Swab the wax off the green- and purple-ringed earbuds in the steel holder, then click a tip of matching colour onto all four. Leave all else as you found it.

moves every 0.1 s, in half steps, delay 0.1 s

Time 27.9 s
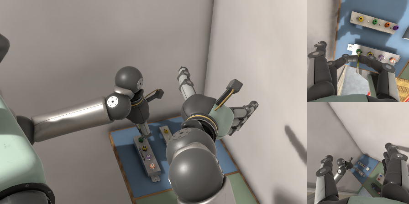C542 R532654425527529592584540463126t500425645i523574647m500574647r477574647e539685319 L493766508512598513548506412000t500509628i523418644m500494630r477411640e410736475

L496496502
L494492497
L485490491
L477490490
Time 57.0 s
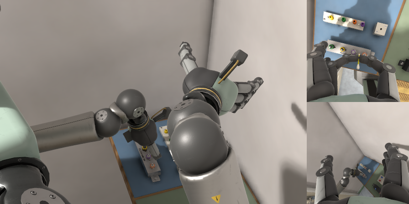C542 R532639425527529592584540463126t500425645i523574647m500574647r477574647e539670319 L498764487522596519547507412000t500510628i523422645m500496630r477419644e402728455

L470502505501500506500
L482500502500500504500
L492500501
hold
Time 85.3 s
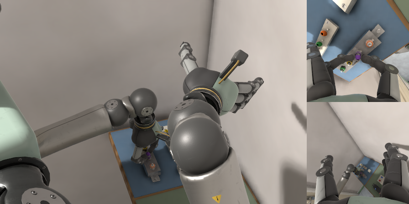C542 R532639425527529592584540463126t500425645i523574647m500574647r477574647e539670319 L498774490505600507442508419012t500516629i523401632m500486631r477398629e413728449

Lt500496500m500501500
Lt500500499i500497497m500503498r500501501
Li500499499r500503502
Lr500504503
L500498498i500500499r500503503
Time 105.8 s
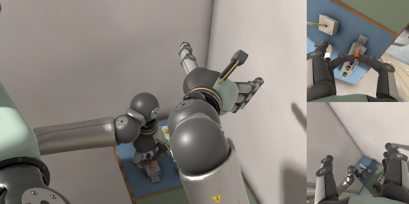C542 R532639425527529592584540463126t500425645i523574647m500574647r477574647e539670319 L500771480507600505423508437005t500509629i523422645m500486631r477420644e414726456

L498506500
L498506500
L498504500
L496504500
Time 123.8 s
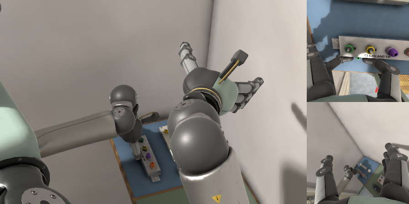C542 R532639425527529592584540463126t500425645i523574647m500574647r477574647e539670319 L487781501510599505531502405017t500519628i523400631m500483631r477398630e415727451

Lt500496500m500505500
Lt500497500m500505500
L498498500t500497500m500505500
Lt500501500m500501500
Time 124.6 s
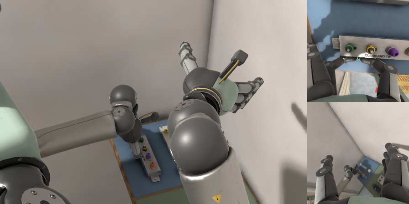C542 R532639425527529592584540463126t500425645i523574647m500574647r477574647e539670319 L487781501510599505531502405005t500514628i523402633m500491630r477402633e415727452

L498492498t500495497i500507505m500508496r500507506
L496486498i500507505r500507505
L496478498i500507504r500506504
L496476500t500495498i500507504
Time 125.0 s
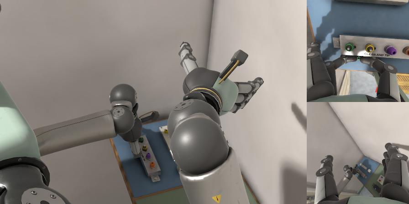C542 R532639425527529592584540463126t500425645i523574647m500574647r477574647e539670319 L486779501510599506531502405004t500514628i523409639m500491630r477410639e412727455

L498480500498502500500
L498484498500508500500i500506503
L498480500502518500500
L498476500502526500500t500495497i500505503m500508496r500496498
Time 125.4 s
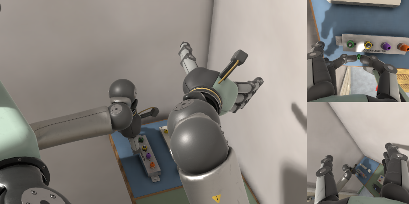C542 R532639425527529592584540463126t500425645i523574647m500574647r477574647e539670319 L486774501510599505525503403004t500513628i523418643m500491630r477415643e410726459

L500472504502530500500i500504502
L503476508504530502500
L509480515504532500500
L512488521502534500500
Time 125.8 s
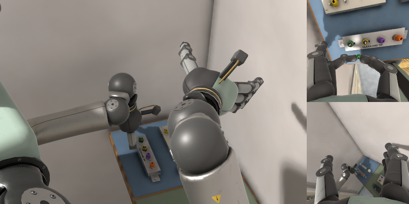C542 R532639425527529592584540463126t500425645i523574647m500574647r477574647e539670319 L488770502511599505502505400004t500513628i523422645m500491630r477412640e410726461

L512494523504534500500t500494497i500501500r500501501
L512498519504532500500
L507500515504532500500
L505502512504530500500r500500499
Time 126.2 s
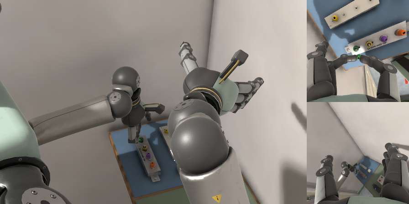C542 R532639425527529592584540463126t500425645i523574647m500574647r477574647e539670319 L490769506512599504479507402004t500513628i523423645m500491630r477412641e414725459

L503502508504526500500
L500502502504520500500
hold
L498498500500502500500
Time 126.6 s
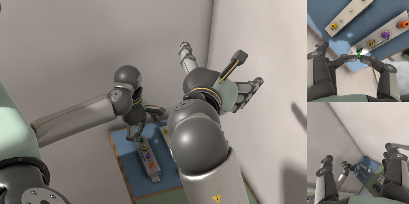C542 R532639425527529592584540463126t500425645i523574647m500574647r477574647e539670319 L491770508512599505462509408004t500513629i523423645m500491631r477416643e414726457

hold
hold
hold
L502500498
L504502498
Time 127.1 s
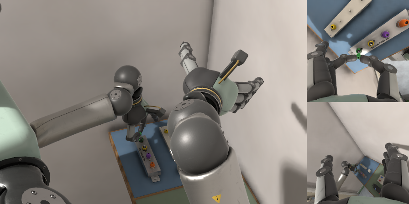C542 R532639425527529592584540463126t500425645i523574647m500574647r477574647e539670319 L491770508512599505462509408005t500513629i523423645m500490631r477416643e415726458

L504504498
L500504500
L498504500
L498504500
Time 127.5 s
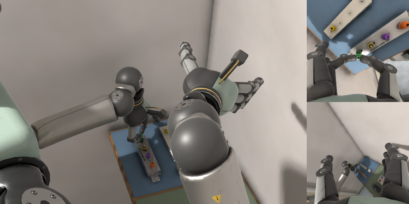C542 R532639425527529592584540463126t500425645i523574647m500574647r477574647e539670319 L492771508512599505462509408005t500513629i523423645m500490631r477416643e416726457

L498504498
L498504498
L498506500
hold
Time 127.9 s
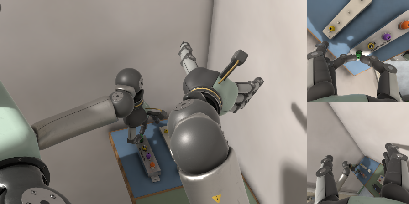C542 R532639425527529592584540463126t500425645i523574647m500574647r477574647e539670319 L492772507512599505462509408005t500513629i523423645m500490631r477416643e416726456

L498498500
hold
hold
hold
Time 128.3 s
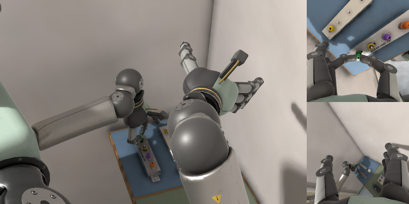C542 R532639425527529592584540463126t500425645i523574647m500574647r477574647e539670319 L492772507512599505462509408005t500513629i523423645m500490631r477416643e416726456

hold
Lm500510494
hold
L498500500500500502500t500491494i500498499m500516490r500494496
L498504500502500504500t500488492m500520486
L498506500503500506500i500499500
L496510498503500506500t500487492m500521486r500496497
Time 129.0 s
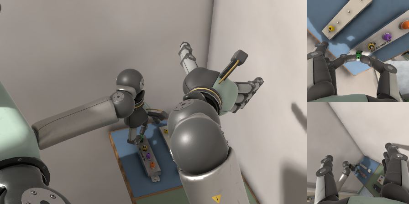C542 R532639425527529592584540463126t500425645i523574647m500574647r477574647e539670319 L492773507510599506462509408005t500513629i523421644m500490631r477415642e416725458

L496512498503500506500
L496512496i500501500
L494512497500500502500
L494514497
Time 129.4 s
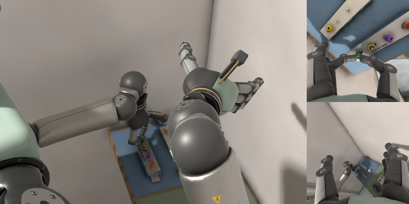C542 R532639425527529592584540463126t500425645i523574647m500574647r477574647e539670319 L492774507507599508462510408005t500513629i523422645m500490631r477416643e416725459

L494516497
L494518497
L494520497
hold
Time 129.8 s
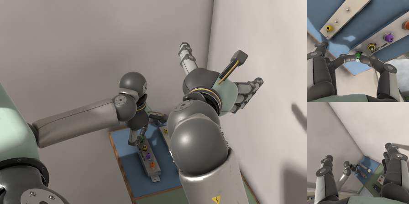C542 R532639425527529592584540463126t500425645i523574647m500574647r477574647e539670319 L492774507508599508462510408006t500513628i523422645m500489631r477416643e416725458

hold
L496508498t500492496m500516491r500496498
L498498500t500498499m500506498r500499499
L498494500t500501500m500501500r500501500
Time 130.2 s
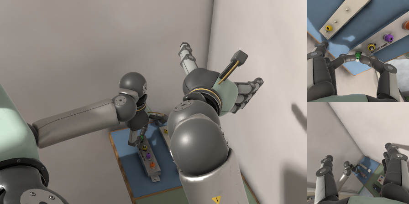C542 R532639425527529592584540463126t500425645i523574647m500574647r477574647e539671319 L492774507507600507462509408006t500513628i523422645m500489631r477415642e416725459

L498494500m500499500r500501501
L498492498t500501499m500498500
L498488498m500498500
L498480500t500504500i500491495m500495499r500494496
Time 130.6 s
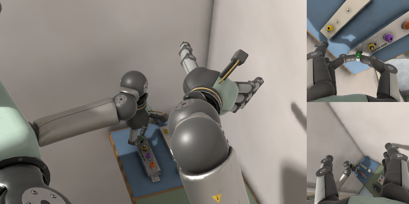C542 R532639425527529592584540463126t500425645i523574647m500574647r477574647e539670319 L492772507507600507462509408008t500514628i523422645m500488631r477416643e415725460

L500476502t500506501i500486492m500494499r500490493
L511484507498506502500t500505501i500482489r500491494
L526494516498510504500i500485491r500490493
L542498522498512504500i500492494r500491493
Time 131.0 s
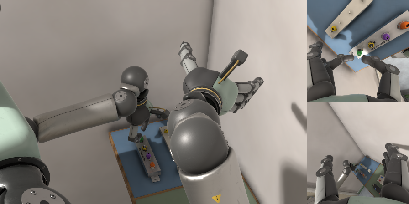C542 R532639425527529592584539463126t500425645i523574647m500574647r477574647e539670319 L494769509506600507459508409018t500519628i523407636m500483630r477407637e419723463

L553498529498512504500i500494495r500495495
L559500533498512504500i500496497r500496496
L560506535498514504500i500496497r500496497
L547514526498514504500
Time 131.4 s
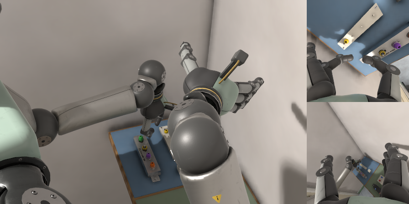C542 R532639425527529592584540463126t500425645i523574647m500574647r477574647e539670319 L508770516502600504449504414019t500520628i523398630m500482630r477400631e435716465

L530522515498514504500
L515520509500512502500
L504514504500508502500
L498506502
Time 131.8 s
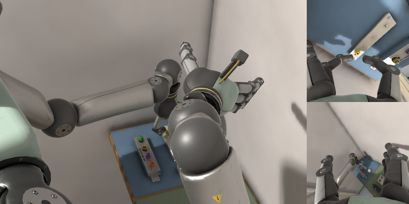C542 R532639425527529592584540463126t500425645i523574647m500574647r477574647e539670319 L513774518499600503442502418019t500520628i523398629m500482630r477397629e441711466

hold
L498498500
hold
hold
L498502500
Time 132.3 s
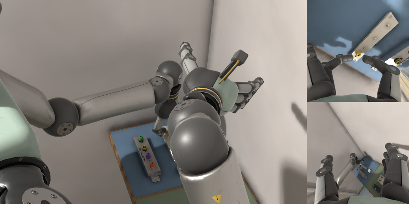C542 R532639425527529592584540463126t500425645i523574647m500574647r477574647e539670319 L513775518499600503441502419019t500520628i523398629m500482630r477397629e442711466

L496508500
L496508500
L496508498
L498508498
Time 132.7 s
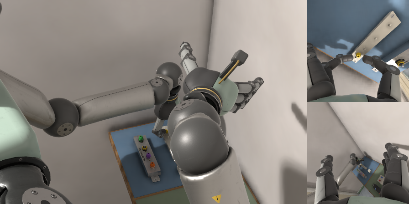C542 R532639425527529592584540463126t500425645i523574647m500574647r477574647e539670319 L513777518499600503441502419019t500520628i523398629m500482630r477397629e442711465

L498508498
L498504500
L498502500
L498502500
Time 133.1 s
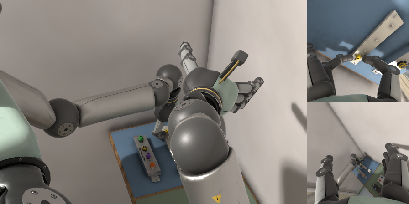C542 R532639425527529592584540463126t500425645i523574647m500574647r477574647e539670319 L513779518499600503441502419019t500520628i523398629m500482630r477397629e442711465

L498502500
hold
L498498500
Lt500500501
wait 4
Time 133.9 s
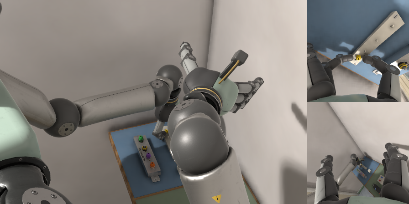C542 R532639425527529592584540463126t500425645i523574647m500574647r477574647e539670319 L513779518499600503441502419019t500520629i523398629m500482630r477397629e442711465

L494498501
hold
hold
L496498498
hold
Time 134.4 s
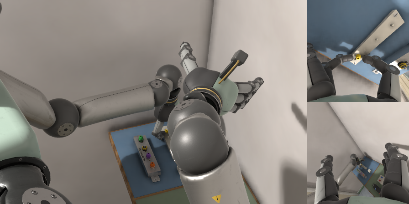C542 R532639425527529592584540463126t500425645i523574647m500574647r477574647e539670319 L512779518499600503441502419019t500520629i523398629m500482630r477397629e442711465

hold
hold
L500498500
hold
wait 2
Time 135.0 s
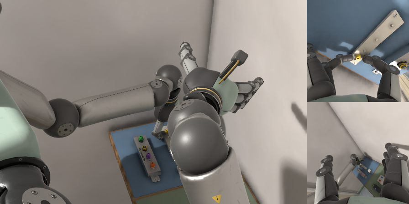C542 R532639425527529592584540463126t500425645i523574647m500574647r477574647e539670319 L512779518499600503441502419019t500520629i523398629m500482630r477397629e442711465

hold
L498500500t500496500m500503500
Lt500495500m500505500
hold
Lt500496500m500505500
Lt500497500m500505500
Lt500497500m500505500
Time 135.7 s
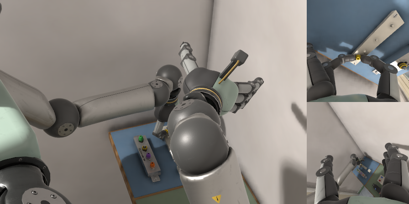C542 R532639425527529592584540463126t500425645i523574647m500574647r477574647e539670319 L513779518499600503441502419009t500515629i523398629m500488631r477397629e442711465

Lt500501500m500501500
Lt500499499i500501501m500503498r500502501
Lt500497497i500505504m500506495r500506505
Lt500496497i500506505m500508495r500506505
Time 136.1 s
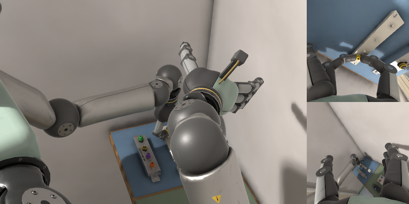C542 R532639425527529592584540463126t500425645i523574647m500574647r477574647e539670319 L513779518499600503441502419006t500514629i523399631m500490630r477400631e442711465

L496496500i500506505r500506505
L498490498t500495498i500506505m500508497r500506505
L496478498i500506505r500507505
L494464497502500498500i500507505r500507504
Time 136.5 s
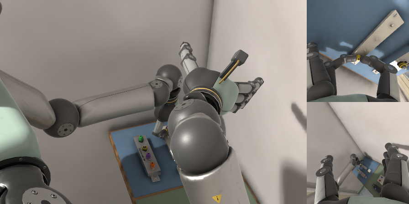C542 R532639425527529592584540463126t500425645i523574647m500574647r477574647e539670319 L512777518499600503441502419004t500513628i523406636m500491630r477407637e441711465

L480462484502500496500t500494497m500508496r500507504
L460470462502500496500r500507504
L447480445i500503502r500507504
L440490437500500498500i500503502r500507504
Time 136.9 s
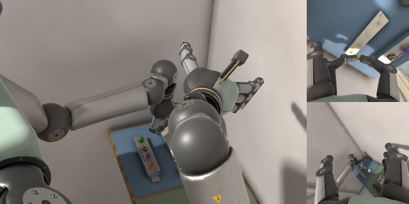C542 R532639425527529592584540463126t500425645i523574647m500574647r477574647e539670319 L506770511502600505442505419004t500513628i523411640m500491630r477416642e430719464

L442498441500500496500r500506503
L453500450502500496500
L464500463
L478500476500500498500
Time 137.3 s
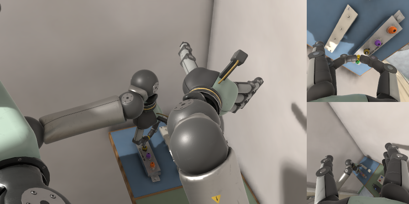C542 R532639425527529592584540463126t500425645i523574647m500574647r477574647e539670319 L496770501505600506442508419004t500513628i523414642m500491630r477421645e415725461

L487500487
hold
hold
L498498500
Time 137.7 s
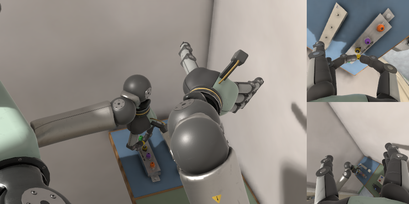C542 R532639425527529592584540463126t500425645i523574647m500574647r477574647e539670319 L494770498505600506442508419005t500513629i523414642m500490631r477421645e413725460

Lm500510494r500501500
L500498500502500504500
L504500500507500509500
L506502501507500509500
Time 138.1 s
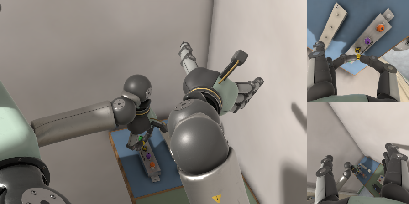C542 R532639425527529592584540463126t500425645i523574647m500574647r477574647e539670319 L494770498503600507442508419005t500513629i523414642m500490631r477422645e414724463

L502506502
L500504500
L496506498
L496506498
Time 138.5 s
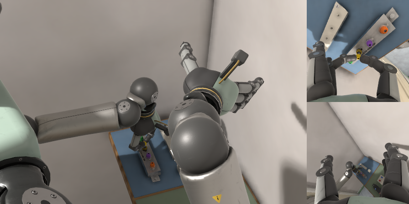C542 R532639425527529592584540463126t500425645i523574647m500574647r477574647e539670319 L495771499500600510441508419005t500513629i523414642m500490631r477422645e415724463

L498506500
L498506500
L498504500
L498504500
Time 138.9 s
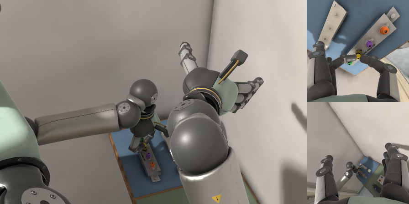C542 R532639425527529592584540463126t500425645i523574647m500574647r477574647e539670319 L495772499500600509441508419005t500513629i523414642m500490631r477422645e415724462

L498498500
hold
hold
hold
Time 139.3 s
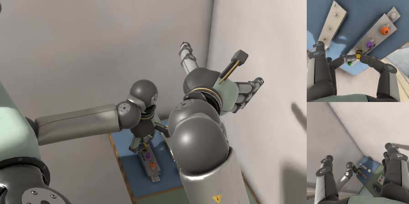C542 R532639425527529592584540463126t500425645i523574647m500574647r477574647e539670319 L495773499500600509441507419005t500513629i523414642m500490631r477422645e415724462

hold
hold
L498498500502500502500t500492495i500498499m500515490r500498500
L498502500t500488493m500520486
L496504498502500502500m500521485r500499500
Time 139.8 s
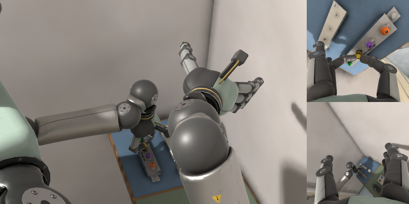C542 R532639425527529592584540463126t500425645i523574647m500574647r477574647e539670319 L495773499499599510441508419005t500513629i523413641m500490631r477421645e415724463

L496508498i500499499r500501500
L496510498
L494512499r500501500
L494514497498500500500
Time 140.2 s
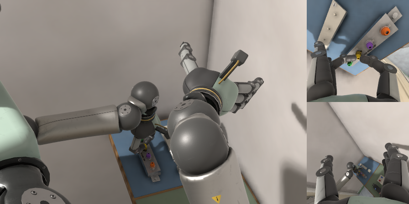C542 R532639425527529592584540463126t500425645i523574647m500574647r477574647e539670319 L495773499499599511441508419005t500513629i523414642m500490631r477421645e415724463

L494514497498500498500
L492514497
L492518497
hold
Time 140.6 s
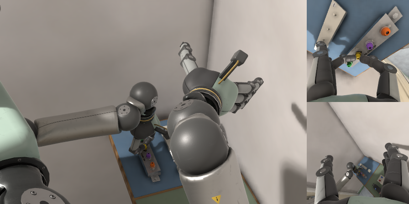C542 R532639425527529592584540463126t500425645i523574647m500574647r477574647e539670319 L495774498500599511441509419006t500513628i523416643m500489630r477422645e415724462

L492518497t500488493m500521487r500501500
hold
hold
L494506499t500491495m500518490
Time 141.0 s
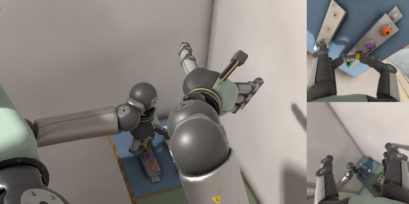C542 R532639425527529592584540463126t500425645i523574647m500574647r477574647e539671319 L495774498500599511441509419006t500512628i523416643m500488630r477423645e415725461

L496496500t500496498i500499499m500508497
L498494500t500501500i500499500m500501500
L498492500m500499500
L496490500t500501500i500498499
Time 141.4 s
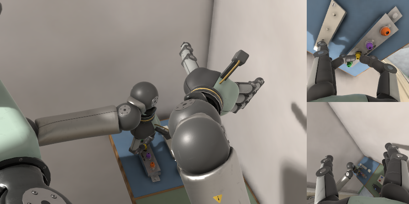C542 R533639426527529592584540463126t500425645i523574647m500574647r477574647e539670319 L495774498499599510441508419006t500513628i523417644m500489631r477423645e415724462

L496488498t500502500m500498500
L498482498t500504500i500495497m500496500r500493497
L500474500t500507501i500489492m500493500r500487493
L498464500504500496500t500510501i500491494m500491500r500482490
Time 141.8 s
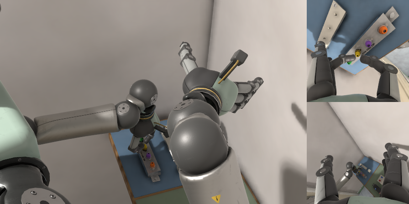C542 R532639425527529592584540463126t500425645i523574647m500574647r477574647e539670319 L495770498499599511441508419011t500515628i523413642m500486631r477420644e414724465

L496454498509500491500t500512502i500488491m500489500r500486491
L495440492515500487500t500511501m500490500r500489493
L494430482517500486500i500495496r500492494
L496436460517500486500t500504499i500496496r500494495
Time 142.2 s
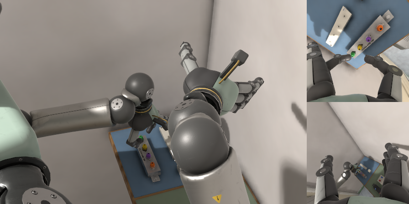C542 R532639425527529592584540463126t500425645i523574647m500574647r477574647e539670319 L495757497508598521443521421036t500528629i523401633m500474631r477401632e408722472

L498442442517500486500i500496497
L496458440515500487500t500501500r500498498
L497470446515500487500r500496497
L498480458513500489500
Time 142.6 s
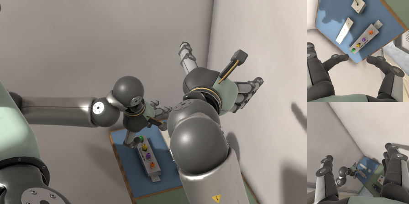C542 R532639425527529592584540463126t500425645i523574647m500574647r477574647e539670319 L495748486517593532445536424039t500530629i523398630m500472631r477400632e404716484

L497488472511500489500r500498498
L497494486
L498498502500500500500
hold
